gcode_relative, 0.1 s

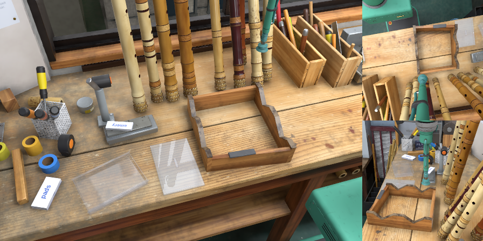R 526 199 1060, 0 0 -100, 0 100 0, 40. Camera -138 619 1572, 66 -19 -73, -28 -96 0

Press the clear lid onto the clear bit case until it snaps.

G91 G1 X-9.6 Y18.5 Z-3.5
